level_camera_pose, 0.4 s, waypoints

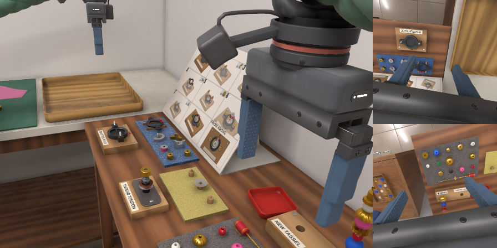R 106 181 264, 0 100 0, -44 0 90, 110. L -240 191 878, 0 100 0, -28 0 96, 70. Camera 447, 2 43 90, 100 -4 0
R527545316500600500456500590110 L440548470500600500472500596070

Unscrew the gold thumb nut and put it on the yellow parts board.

L451553448500600500538500592040
